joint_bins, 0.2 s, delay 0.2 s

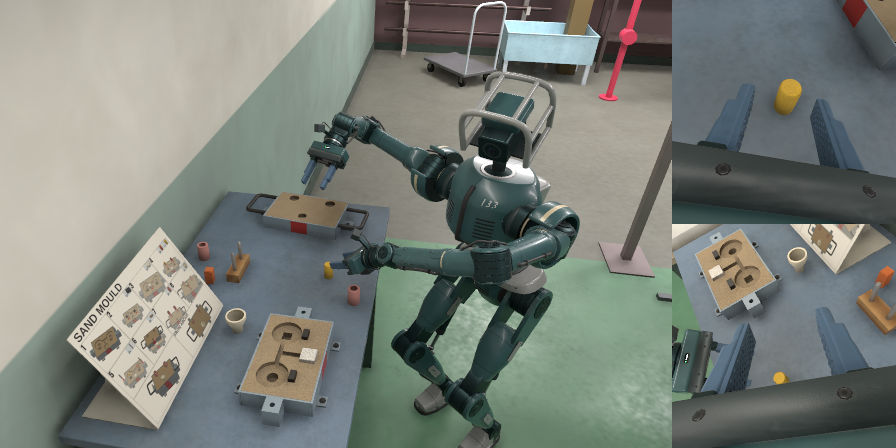R joints 140 82 -107 119 -83 62 18, 464 -299 317, 75 34 -57, 41 -91 0, 54. L joints 105 10 -116 98 -116 9 42, 453 -178 103, 21 -83 -52, -97 -25 0, 50. Torso joints 335. Base. Camera 1174 831 1067, -47 -68 -56, -82 57 1

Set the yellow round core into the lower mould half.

128 129 128 128 128 128 127 124 132 124 124 126 131 124 130 116 128 128 128 128
